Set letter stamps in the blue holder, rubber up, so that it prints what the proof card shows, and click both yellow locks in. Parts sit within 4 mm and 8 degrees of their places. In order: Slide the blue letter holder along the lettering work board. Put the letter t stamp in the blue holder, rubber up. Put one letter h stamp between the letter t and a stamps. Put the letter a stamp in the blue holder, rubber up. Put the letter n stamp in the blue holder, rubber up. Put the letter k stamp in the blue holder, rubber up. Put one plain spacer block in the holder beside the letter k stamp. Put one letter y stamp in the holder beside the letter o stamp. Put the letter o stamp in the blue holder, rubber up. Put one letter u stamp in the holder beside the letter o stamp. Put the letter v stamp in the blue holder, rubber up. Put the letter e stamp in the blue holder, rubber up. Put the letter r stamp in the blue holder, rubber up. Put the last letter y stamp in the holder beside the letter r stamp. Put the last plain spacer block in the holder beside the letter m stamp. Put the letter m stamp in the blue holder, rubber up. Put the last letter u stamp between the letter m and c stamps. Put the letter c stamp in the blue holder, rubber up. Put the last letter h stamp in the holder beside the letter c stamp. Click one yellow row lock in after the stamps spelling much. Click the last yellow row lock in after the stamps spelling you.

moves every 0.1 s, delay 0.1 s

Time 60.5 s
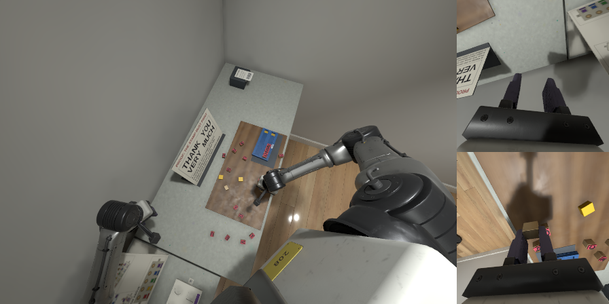C569 R549722292495600502411495544023e614624308 L427672251500600500423500436040e417641171 E460569

R515500560502499503500
R515500560501499503500
R515500561501499502500e499481515
R515500560501499502500e496484515
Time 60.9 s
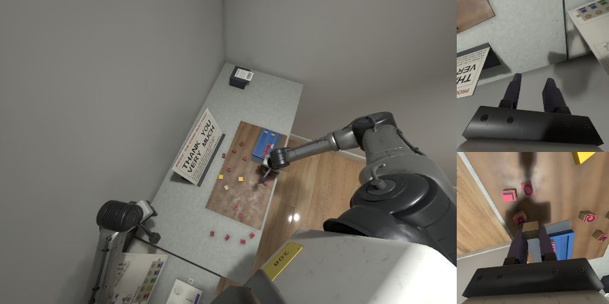C569 R555722318491600504410491543023e615616314 L427672251500600500423500436040e417640171 E460569

R515500560502499502500e495488512
R516500559502499502500e493492510
R515502557501499503500
R513505554501499503500
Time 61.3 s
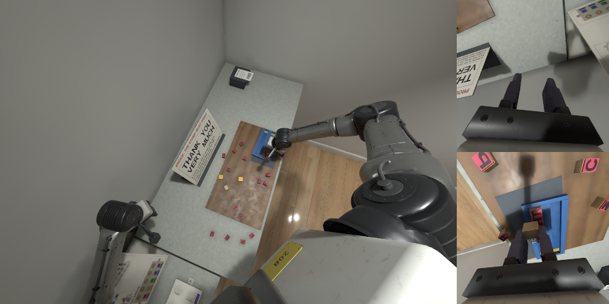C569 R562722343488599505410487541023e612612319 L427671251500600500423500436040e417640171 E460569

R510511541
R507515527501500501500
R503511512
hold
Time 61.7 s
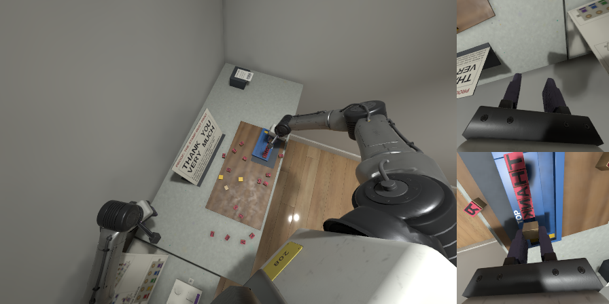C569 R566727359485599506410484541023e606617319 L427672251500600500423500436040e417641171 E460569

hold
hold
hold
hold
R500506499
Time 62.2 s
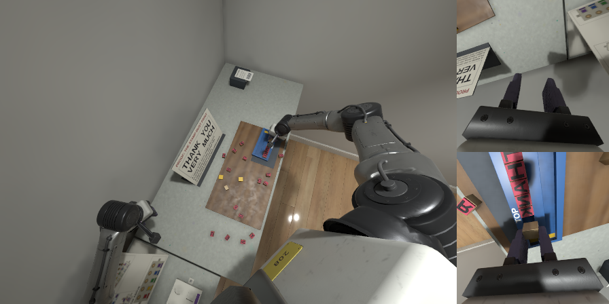C569 R566727359485599507410484541023e606617319 L427672251500600500423500436040e417641171 E460569

R500512498
R499513498
R499510499
R500508500
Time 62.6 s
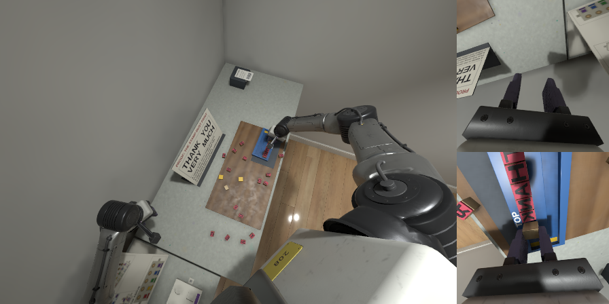C569 R566732359485599507410484541023e603621318 L427672251500600500423500436040e417640171 E460569

R500506499
R501504499
R501502499500500499500
R500503499498499496500
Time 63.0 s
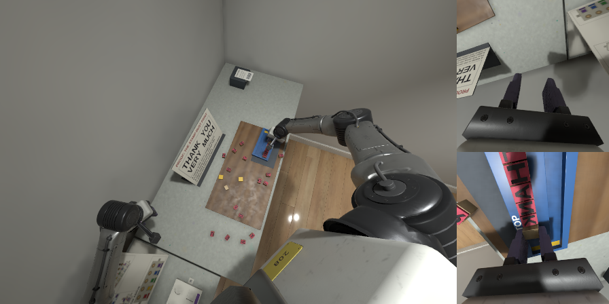C569 R566734358486599507410484541023e602622318 L427672251500600500423500436040e417641171 E460569

R499504499497499493500
R498505499496500491500
R498505499496501490500
R499503500497500493500
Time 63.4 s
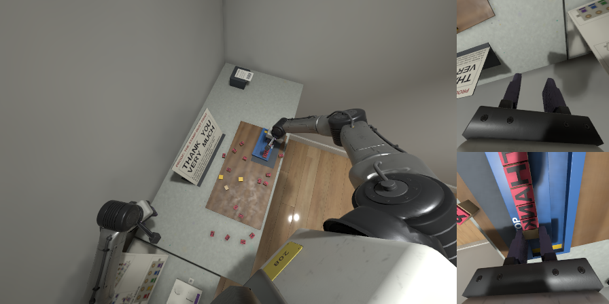C569 R565736358496600502409496541023e597624319 L427672251500600500423500436040e417641171 E460569

hold
hold
R500501500500500500517
hold
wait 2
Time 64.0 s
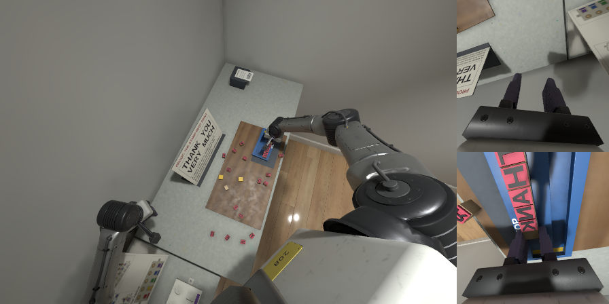C569 R565736358500600500409500541023e595625319 L427672251500600500423500436040e417641171 E460569

hold
hold
R500497500
R500486500
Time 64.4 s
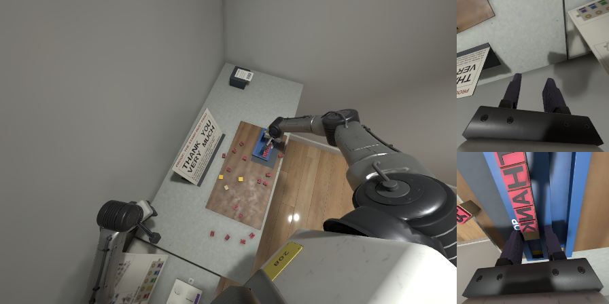C569 R565736358500600500409500541040e595625319 L427672251500600500423500436040e417641171 E460569

R499473498
R492467486500495500500e524471510
R483471471500489500500e520474508
R474483457500483501500
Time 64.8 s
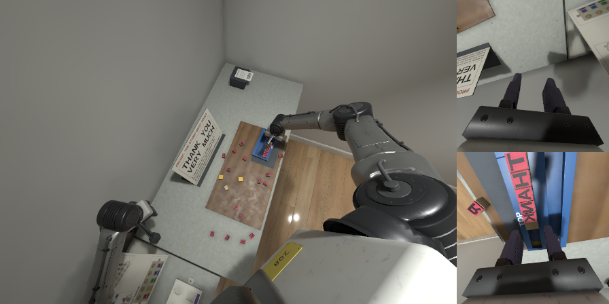C569 R563725354500600500407500536040e604614323 L427672251500600500423500436040e417641171 E460569

R469494448499480500500
R466500444499478500500
R465501444500478500500
R467500445500478500500
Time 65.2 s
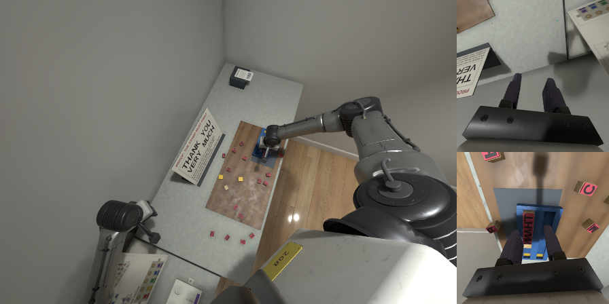C569 R548722330500600501400500503040e603616321 L427671251500600500423500436040e417640171 E460569

R467500445499479500500e483515498
R467500446499479500500e479516498
R466500446500478500500e476519496
R467500445500478500500e474522493
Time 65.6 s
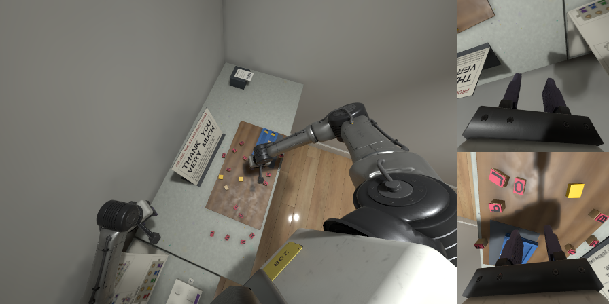C569 R535721313500600500403500476040e595623323 L426671254500600500423500436040e416640175 E460569

R467500445500479500500e471523492
R467500445499479500500e467523490
R466501445499478500500e463523488
R467502446500479500500e461523486
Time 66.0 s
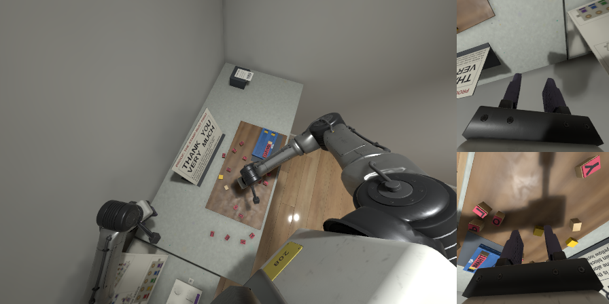C569 R519721286500600500417500444040e581632319 L426671254500600500423500436040e416640175 E460569

R470505450500480500500e461522484
R477510461500485500500e467518483
R484514475500490500500
R493511487499495500500
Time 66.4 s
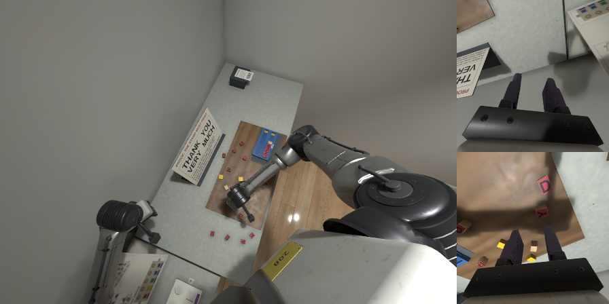C569 R509725269500600500433500426040e567640312 L426671254500600500423500436040e416640175 E460569

R498504496
hold
hold
R499510500
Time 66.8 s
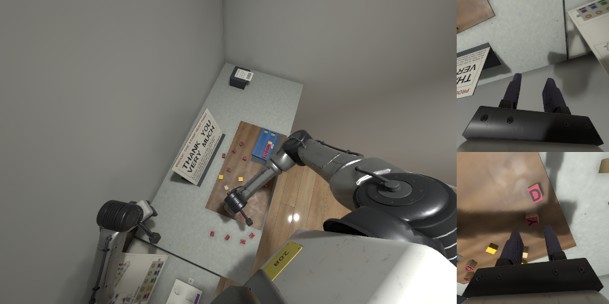C569 R509727265500600500434500425040e567642308 L427672251500600500423500436040e417640171 E460569

R499521500500499500500
R499526499
R499523500
R500514500
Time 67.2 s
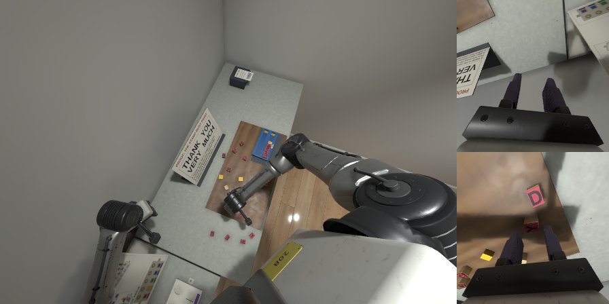C569 R509735265500600500434500424040e565645304 L427672251500600500423500436040e417640171 E460569

hold
hold
hold
R500500500500500500460
hold
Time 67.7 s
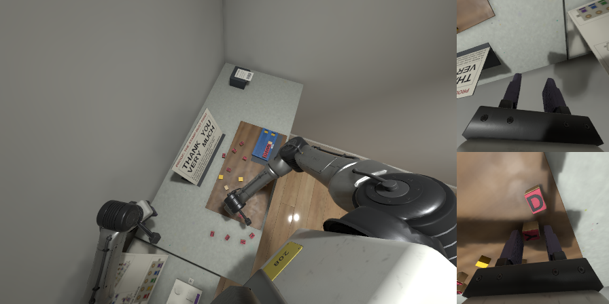C569 R509738265500600500434500424040e565645303 L427672251500600500423500436040e417640171 E460569

hold
hold
hold
hold
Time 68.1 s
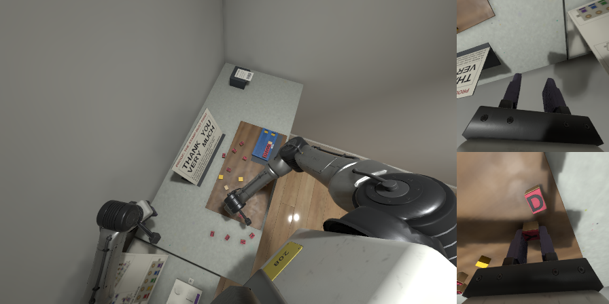C569 R509738265500600500434500424023e565645303 L427672251500600500423500436040e417640171 E460569

hold
hold
R500486500e501494508
R501472502500501500500e505490515
R505464511500504500500e515485520
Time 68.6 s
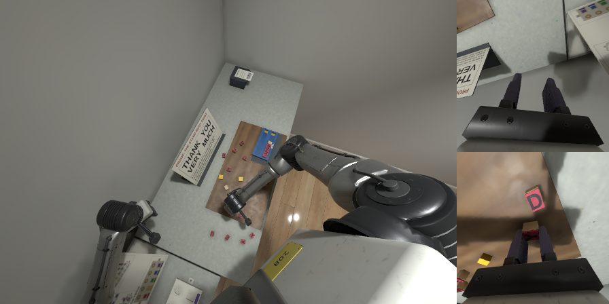C569 R509730266500600500434500425023e566643306 L427672251500600500423500436040e417640171 E460569

R513465521500508501500e524482521
R522477536501513501500e534479521
R529491547501517502500e540478518
R533499553501520502500
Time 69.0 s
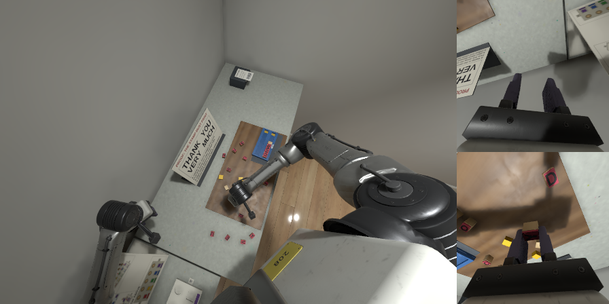C569 R517722279498600501422499437023e579635315 L427672251500600500423500436040e417641171 E460569

R533500554500520502500
R532501553500520503500
R532500553501520503500e533477508
R532500553501520503500e528476508
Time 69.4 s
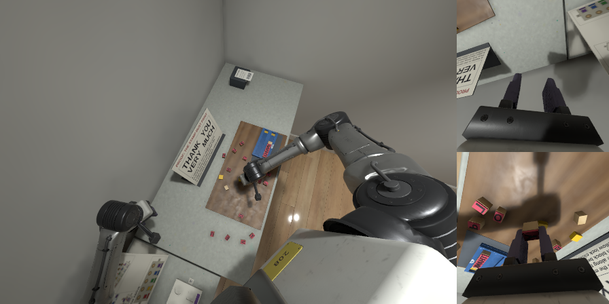C569 R531722301495600502407496463023e595625319 L427672251500600500423500436040e417641171 E460569

R531500554500520503500
R532500554500520503500
R533500552500519503500
R532500552499519503500
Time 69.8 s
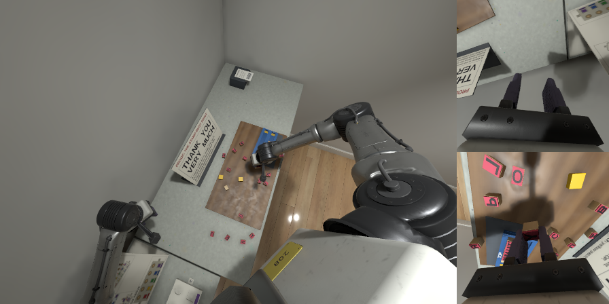C569 R546722327491599504401491494023e604617321 L427672251500600500423500436040e417640171 E460569

R532500553499520503500
R532500554499520503500e506487505
R532500553499519503500
R530502552499519503500
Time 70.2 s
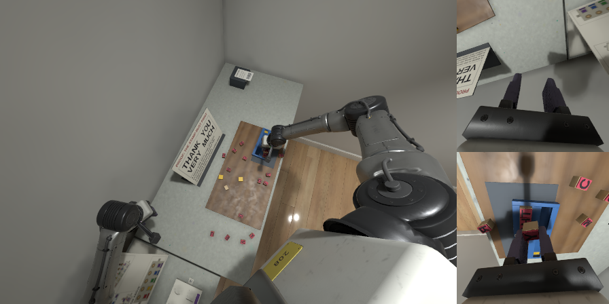C569 R559722349487599505404487523023e608612322 L427672251500600500423500436040e417640171 E460569

R528506547499518503500
R521511535499514502500
R515515523499509501500
R507511510500504501500
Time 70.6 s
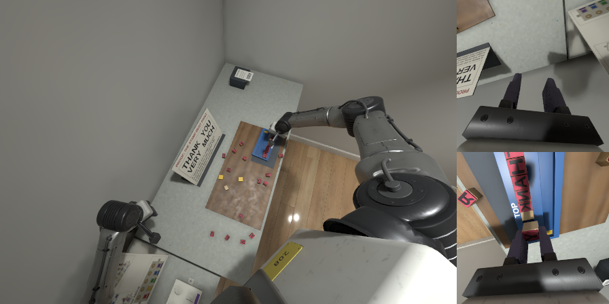C569 R567726362486599506409485540023e605615321 L427672251500600500423500436040e417640171 E460569

R502505503
hold
hold
hold
hold
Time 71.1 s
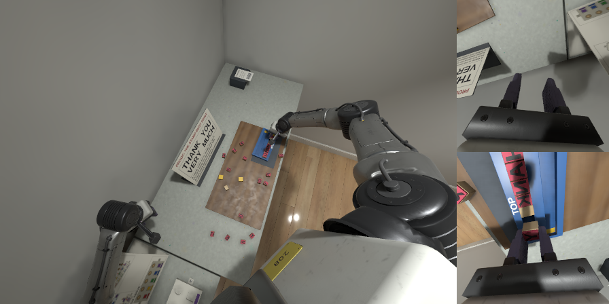C569 R568728363485599507410484540023e604616321 L427672251500600500423500436040e417640171 E460569

R499505499501501499500
R499509499502501499500
R499512499
R501510499
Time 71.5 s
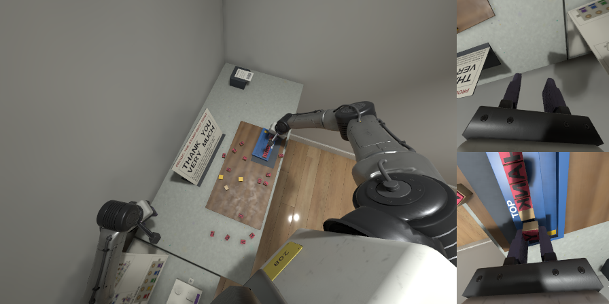C569 R567731363486599508410484541023e602619320 L427672251500600500423500436040e417640171 E460569

R500508499
R500505500
R500503500
R501503499500500499500
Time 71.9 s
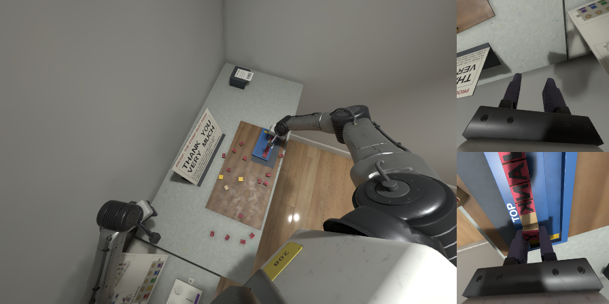C569 R567733363486599508410484541023e600621320 L427672251500600500423500436040e417640171 E460569

R500504499499500496500
R499504499497500493500
R498504499496500490500
R498504499495500490500
